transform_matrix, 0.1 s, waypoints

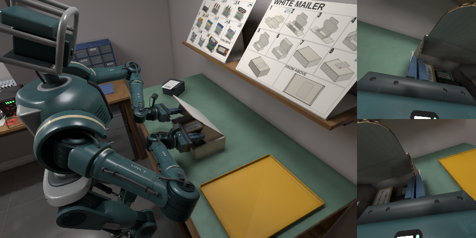R 484 -146 124, 97 -3 -23, -4 -100 -5, 2. L 482 74 124, 97 2 -23, 3 -100 5, 2. Base. Camera 179 -697 703, 28 74 -61, 91 -41 -8
right matrix: 0.229 -0.038 0.973 0.484 -0.053 -0.998 -0.026 -0.146 0.972 -0.046 -0.230 0.124; gripper: 0.002
left matrix: 0.230 0.033 0.973 0.482 0.055 -0.998 0.021 0.074 0.972 0.049 -0.231 0.124; gripper: 0.002
base: 0.000 0.000 0.000

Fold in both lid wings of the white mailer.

right matrix: 0.239 -0.054 0.970 0.484 -0.047 -0.998 -0.044 -0.149 0.970 -0.035 -0.241 0.121; gripper: 0.000
left matrix: 0.248 0.032 0.968 0.481 0.068 -0.998 0.015 0.075 0.966 0.062 -0.250 0.125; gripper: 0.000
